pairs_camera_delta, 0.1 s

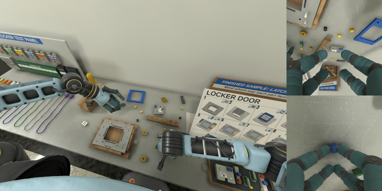R 114 261 553, 10 48 87, -87 -38 31, 10, tips 18 -13 131, 19 13 131, -19 5 131, -19 -8 131. L -114 38 554, 62 38 68, -23 -75 62, 21, tips 19 18 131, 19 -19 131, -19 -18 131, -19 18 131. Base. Camera 613, 0 -63 -77

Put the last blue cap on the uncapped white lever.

R: position x=+15 y=-18 z=-26 rotation rx=-0.1 ry=+4.5 rz=+5.4 grip=-10 thumb thumb_x=+0 thumb_y=+6 thumb_z=-2 index index_x=+0 index_y=-10 index_z=-4 middle middle_x=+0 middle_y=-8 middle_z=-5 ring ring_x=+0 ring_y=+8 ring_z=-3 | L: position x=+0 y=+0 z=+0 rotation rx=+0.0 ry=+0.0 rz=+0.0 grip=+1 thumb thumb_x=+0 thumb_y=+0 thumb_z=+0 index index_x=+0 index_y=+0 index_z=+0 middle middle_x=+0 middle_y=+0 middle_z=+0 ring ring_x=+0 ring_y=+0 ring_z=+0 | base forward=+0 left=+0 turn_left=+0.0
